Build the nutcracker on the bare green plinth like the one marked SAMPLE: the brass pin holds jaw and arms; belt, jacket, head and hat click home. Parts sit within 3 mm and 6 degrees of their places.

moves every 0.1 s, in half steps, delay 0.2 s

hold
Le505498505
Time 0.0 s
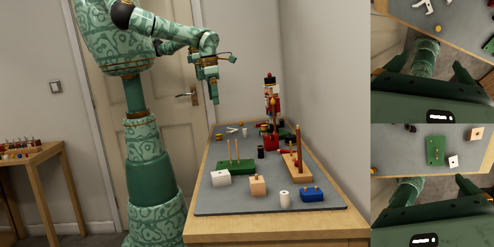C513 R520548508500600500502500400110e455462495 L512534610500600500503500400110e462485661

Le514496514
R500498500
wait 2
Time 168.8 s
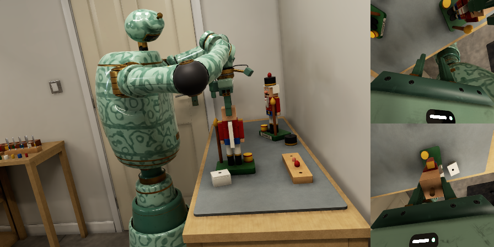C513 R531560501499600501482501402041e502517435 L527549540500600500418499442034e542496611

hold
hold
hold
hold
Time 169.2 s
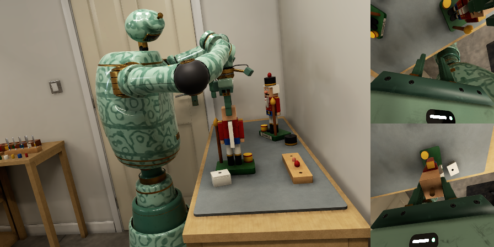C513 R531560501499600501482500402041e502516436 L527549540500600500418499442034e542495611

R498498500
R498502500500500500515
hold
hold
hold
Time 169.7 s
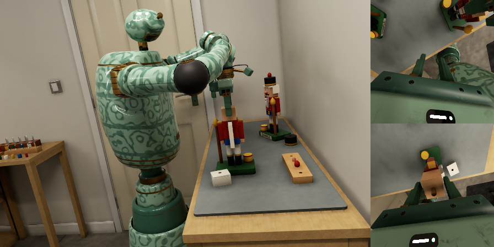C513 R531560501499600500482500402056e502517436 L527549540500600500418499442034e542495611

hold
hold
Re497492496
Re495464495
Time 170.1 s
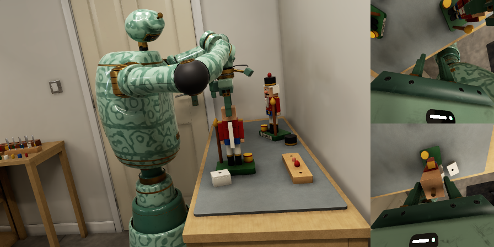C513 R531560501499600500482500402056e502517436 L527549540500600500418499442034e542495611

Re491436495
Re490428497
Re488424502
Re487424506
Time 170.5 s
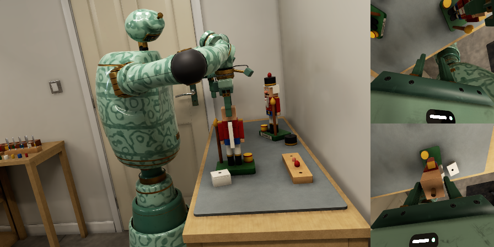C513 R531560501499600500482500402056e501506435 L527549540500600500418499442034e542495611

Re488422514
Re487412522
R500496500e485416526
Re486424530
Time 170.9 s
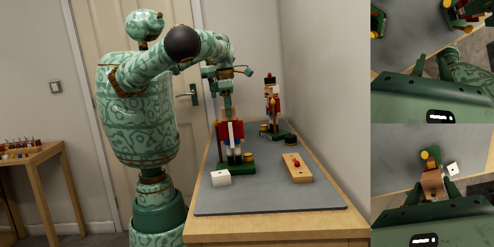C513 R531560501499600500482500402056e498490438 L527549540500600500418499442034e542495611

Re485422538
R500498500e489440536
Re492470517
R500498500
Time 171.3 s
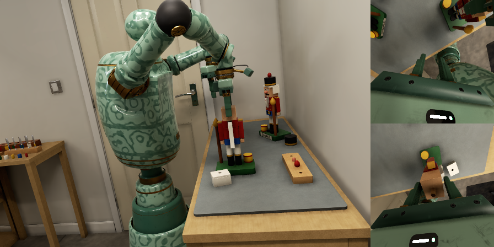C513 R531560501499600500482500402056e496475445 L527549540500600500418499442034e542495611

hold
hold
R498474500e492504487
R498448500e484498484
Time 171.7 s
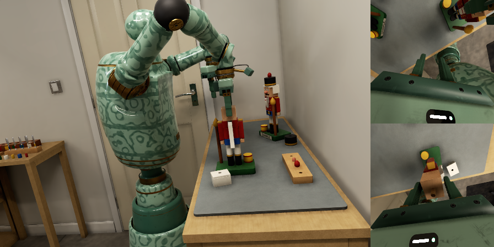C513 R531560501498600500482500402056e495474446 L527549540500600500418499442034e542495611

R498434500e477482491
R499432496500496500500e473474497
R505436475500480498500
R509450448500462500532
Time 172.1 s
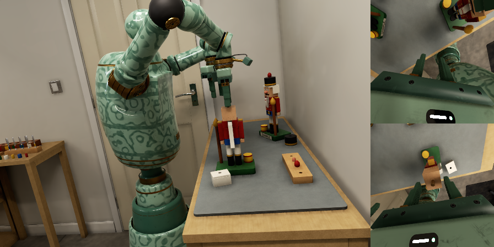C513 R531548500499600501484500401056e491471444 L527549540500600500418499442034e542495611

R510494424500444500500
R511540416500432500500
R498568428500426500500
R485578448498426500500
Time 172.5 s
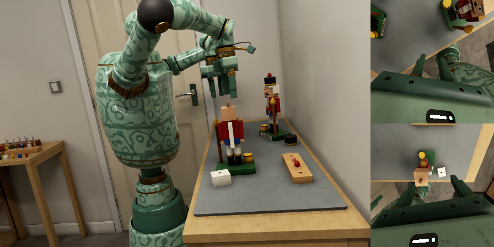C513 R533545486499600501521501402088e485479433 L527549540500600499418499442034e542495611

R471582467498426498500
R463582483500426498500
R459580491500428498500
R457580498500428500500
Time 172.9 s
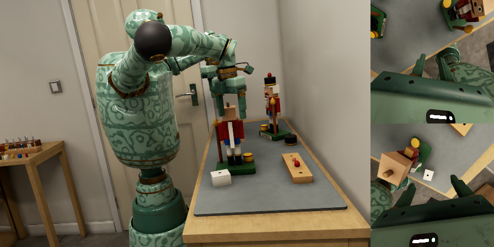C513 R528562478500600501569501428088e481494424 L527549540500600499418499442034e542495611

R456584500498426500500
R456592500500426500500
R458600502500430498500
R464604501500436498500e497552494
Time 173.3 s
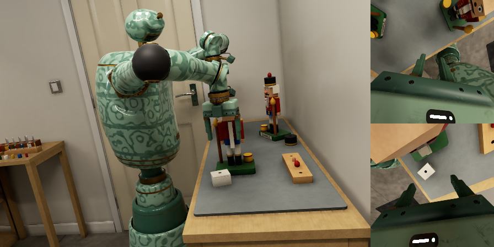C513 R519581478500600501597501474088e479507420 L527549540500600499418499442034e542495611

R478586501500454500500
R490564501500472500500
R496534501
R498510500
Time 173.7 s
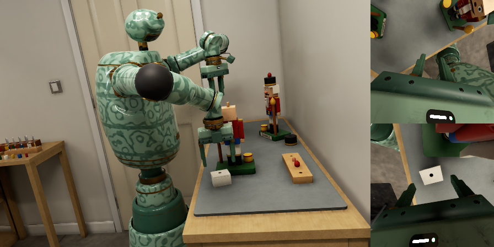C513 R514599478500600501600500509088e480517420 L527549540500600500418499442034e542495611

hold
hold
hold
hold
R500516500
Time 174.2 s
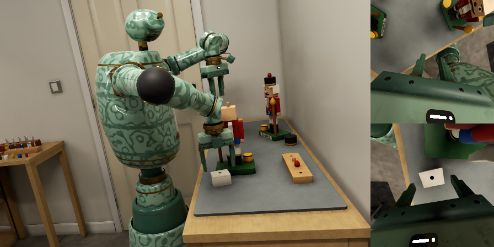C513 R514601478500600501599500510088e480517420 L527549540500600500418499442034e542495611

R500532498500498500500
R500536498
R500532500
R500528500
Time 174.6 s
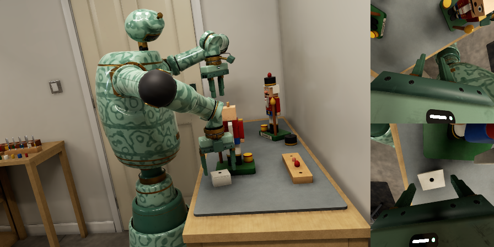C513 R514606478500600501599500511088e481520421 L527549540500600500418499442034e542495611

R500524500
R498514500
hold
hold
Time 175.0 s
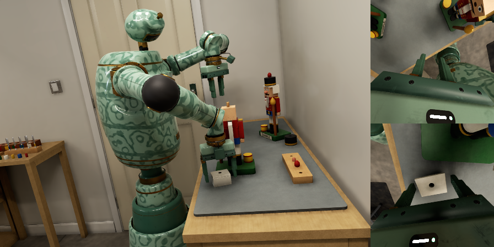C513 R514611478500600501599500511088e482523422 L527549540500600500418499442034e542495611

R500498500500500500460
R500500500500500500460
R500500502500500500460
R498500502500500500490
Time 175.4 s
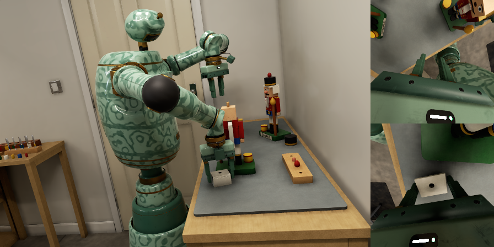C513 R514611478500600501599500511061e482523422 L527549540500600500418499442034e542495611

R498500500500500500490
R498500500500500500490
hold
R500500500
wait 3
R504472497500502500500
R509442495500504500500
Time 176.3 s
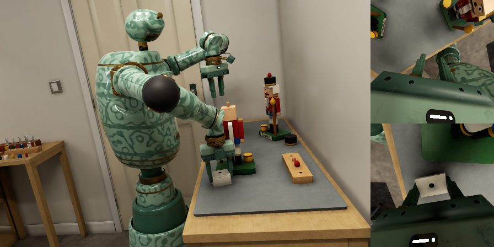C513 R514611478500600501599500511061e482523422 L527549540500600500418499442034e542495611

R524414487500506500500
R538398479500508502500
R549388473500510502500
R553386471498512502500
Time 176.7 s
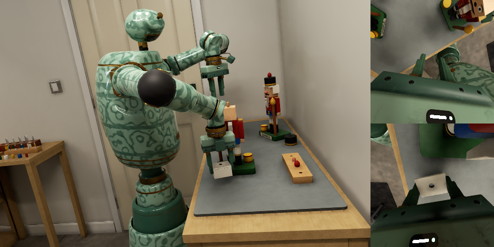C513 R518598476500600501600500508061e478515420 L527549540500600500418499442034e542495611

R553386475498514500500e501444504
R550386483500516500500e508440511 Le500498500
R540386509500516500500
R527388539500514500500
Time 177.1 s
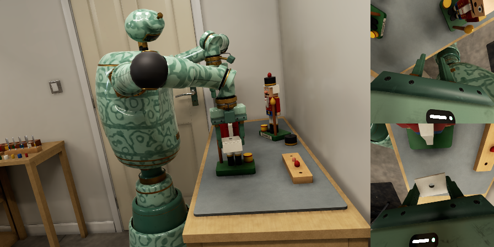C513 R529574470500600501600500498061e478503421 L527549540500600500418499442034e542495611

R511404569498514500500
R496422593500512500500
R488438605500510500500
R483452603502510502500
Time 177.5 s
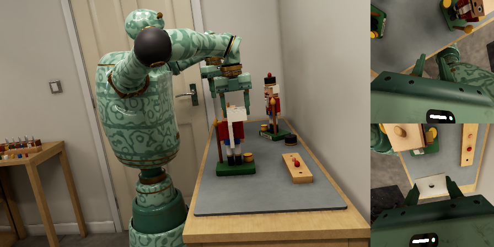C513 R533552480500600500599500487061e485489428 L527549540500600500418499442034e542495611

R486486575
R491514541
R496520515
hold
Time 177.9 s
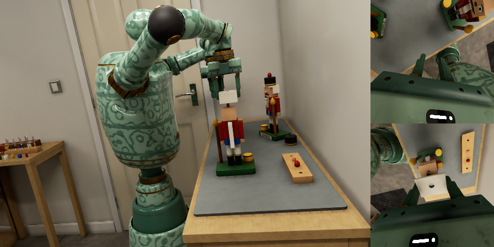C513 R531546498499600500598501482061e493482437 L527549540500600500418499442034e542495611

hold
hold
R498504498496500499500
R498510498
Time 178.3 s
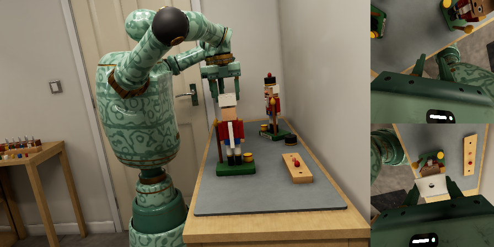C513 R531547499499600501598501482061e493483437 L527549540500600500418499442034e542495611

R498512498
R498516500
R498528500e504506499
R498536500e508512501
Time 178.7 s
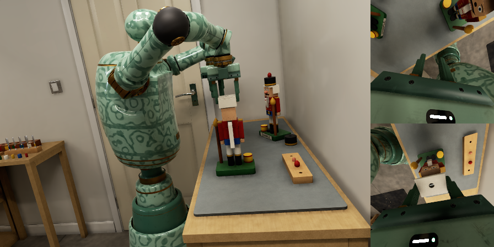C513 R530550499500600499598500482061e494484437 L527549540500600500418499442034e542495611

R498532500
R498524500
R500512500
R500504500
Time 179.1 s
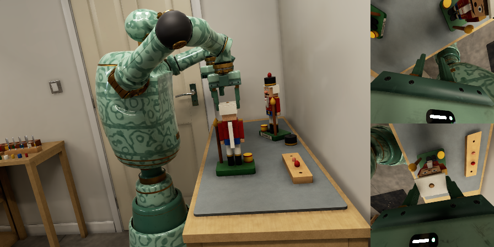C513 R530556499499600499598500482061e496486437 L527549540500600500418499442034e542495611

hold
hold
R498500500498500500515
hold
